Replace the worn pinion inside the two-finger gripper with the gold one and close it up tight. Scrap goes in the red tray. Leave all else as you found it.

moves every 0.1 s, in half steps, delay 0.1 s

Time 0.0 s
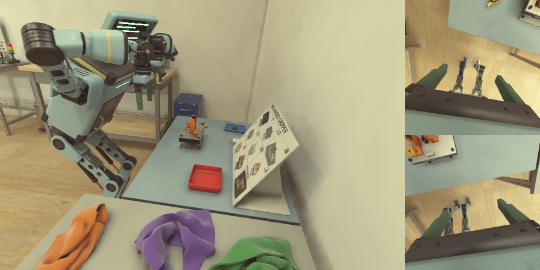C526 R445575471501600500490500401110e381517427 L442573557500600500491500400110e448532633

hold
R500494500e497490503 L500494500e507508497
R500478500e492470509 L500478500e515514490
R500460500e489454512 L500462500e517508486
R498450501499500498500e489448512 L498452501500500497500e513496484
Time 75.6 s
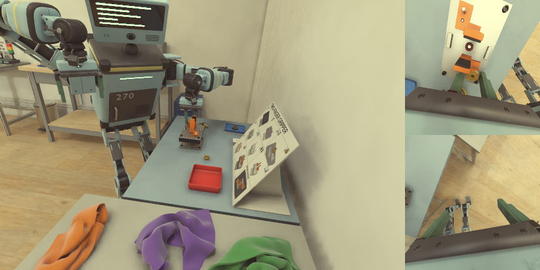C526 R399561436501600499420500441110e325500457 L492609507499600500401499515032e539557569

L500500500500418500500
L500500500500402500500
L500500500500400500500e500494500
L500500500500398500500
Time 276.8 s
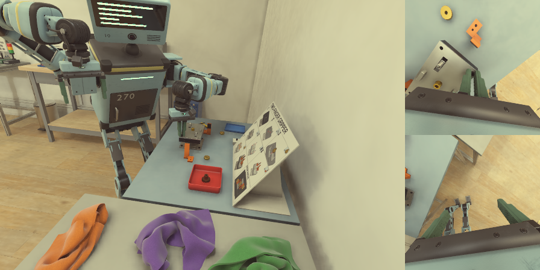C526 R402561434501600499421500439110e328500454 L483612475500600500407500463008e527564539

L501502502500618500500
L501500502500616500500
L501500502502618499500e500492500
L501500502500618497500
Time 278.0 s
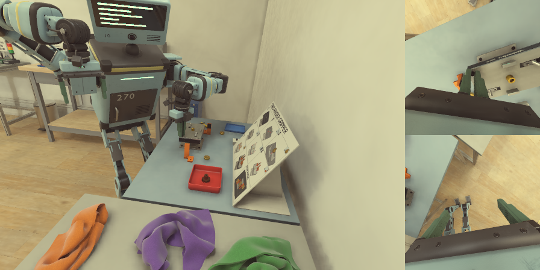C526 R402561434501600499421500439110e328500454 L483612475500600500573500569009e527561539

L500502500500620500500
L500502500500620500500e503494503
L500502500500610500512
L500502500500570500500
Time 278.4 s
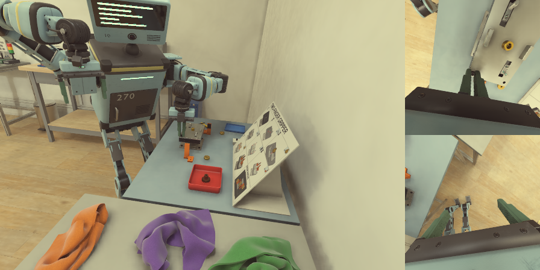C526 R402561434501600499421500439110e328500454 L483612475500600500600500498008e527560539

hold
hold
hold
hold
L500472500500480500500
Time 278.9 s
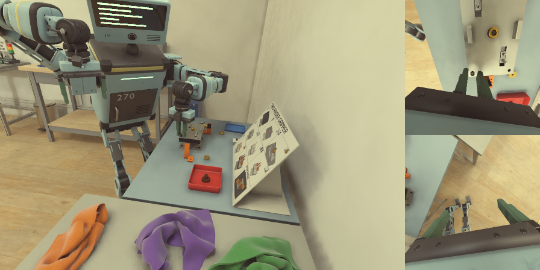C526 R402561434501600499421500439110e328500454 L483612475500600500591500457020e527560539

L503444500500458500500
L510436502500434500500
L519448508500418500500e508468514
L534466514500410500500e516474526
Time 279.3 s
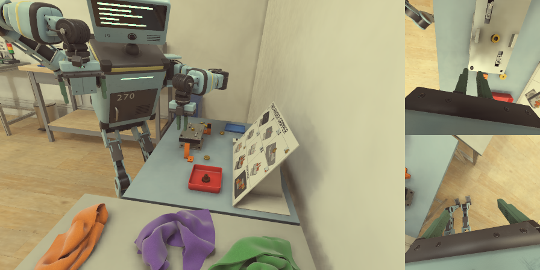C526 R402561434501600499421500439110e328500454 L483605475500600500597500478020e528556539

L548484518500408500500
L560504521500410500500
L570520523500410500500
L575530527500408500500e525512554
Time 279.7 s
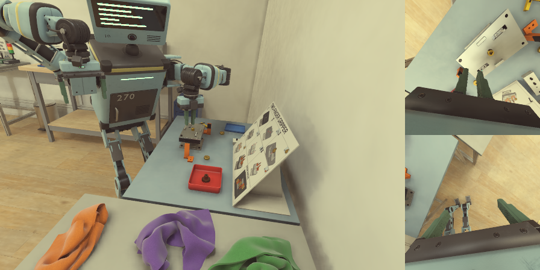C526 R402561434501600499421500439110e328500454 L494599479500600500586500551020e532553546

L578530527500408500500e523510554
L578530527500408500500e520512553
L575530527500410500500e516514549
L575530527500410500500e514512546
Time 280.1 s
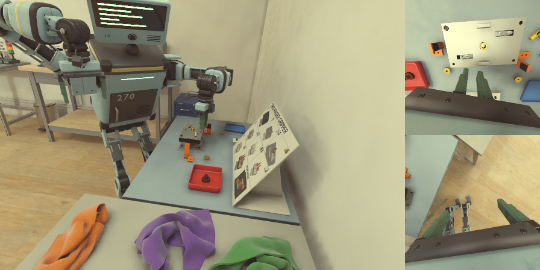C526 R402561434501600499421500439110e328500454 L511606485500600500533500594020e537556558

L575530527500410500500e511512542
L577530525500410500500e509512537
L578530527500408500500e508512535
L577530528500408500500e506512533
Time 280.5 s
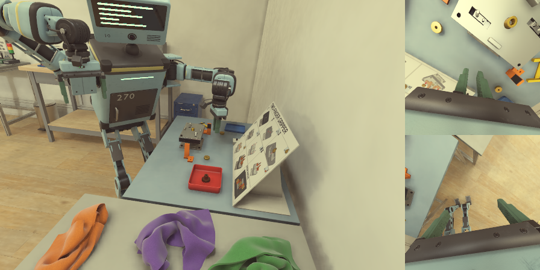C526 R402561434501600499421500439110e328500454 L527612491500600500466500594020e539559568

L575528527500410500500e504512530
L577530525500410500500e503510526
L576528524500412500500
L566526524502422499500
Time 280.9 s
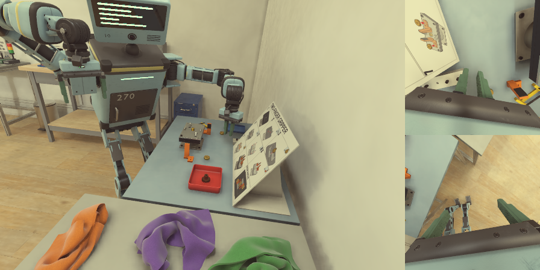C526 R402561434501600499421500439110e328500454 L542618496499600500419500558020e540561574

L551518518502438499500
L529510510500466500500
hold
hold
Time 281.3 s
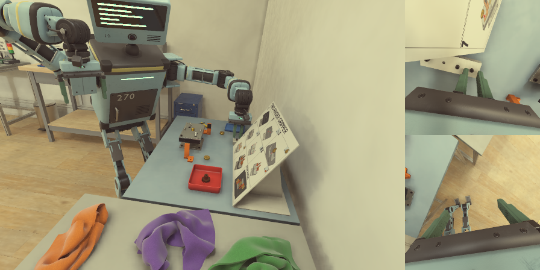C526 R402561434501600499421500439110e328500454 L555623501500600500400499508020e540563577

hold
hold
L500510500
L502518499
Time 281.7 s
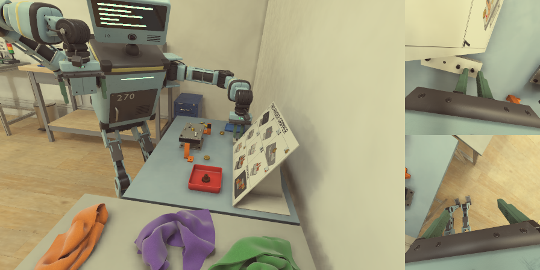C526 R402561434501600499421500439110e328500454 L555623501500600500400500508020e540563577

L502522499
L500518497
hold
hold
